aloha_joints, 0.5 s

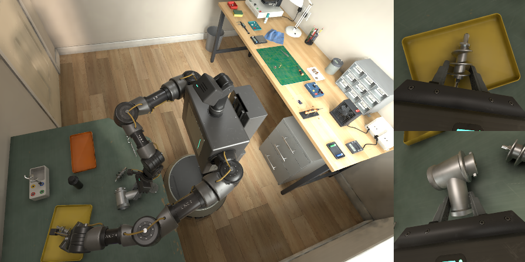R joints 94 -17 -112 101 -68 -38 31, 469 135 32, 56 27 -79, 4 -95 -30, 43. L joints 82 21 -89 41 -54 5 -115, 777 236 24, 40 -31 -86, -69 -72 -7, 47. Torso joints 667. Base. Camera 399 477 1176, -27 -46 -85, -94 32 13
[1.428, 0.363, -1.546, 0.707, -0.946, 0.096, -2.010, 0.43, 1.648, -0.303, -1.961, 1.765, -1.181, -0.672, 0.547, 0.39, 0.667, 0.000, 0.000, 0.000]

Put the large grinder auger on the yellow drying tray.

[1.427, 0.365, -1.545, 0.711, -0.946, 0.094, -2.008, 0.61, 1.648, -0.304, -1.961, 1.766, -1.182, -0.671, 0.549, 0.58, 0.667, 0.000, 0.000, 0.000]
